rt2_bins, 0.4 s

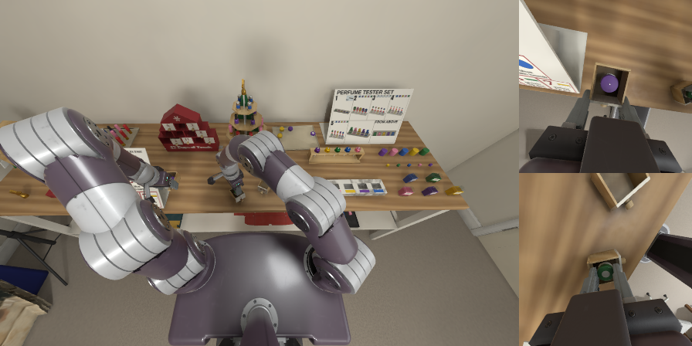R 393 110 56, -8 -7 -99, -81 -58 10, 29. L 359 380 156, 25 0 -97, 0 -100 0, 52. Base. Head 0 57. Camera 12 2 790, 54 0 -84, 0 -100 0

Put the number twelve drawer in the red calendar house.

0 128 128 122 132 123 128 255 128 128 128 128 128 128 142 128 128 128 128 128
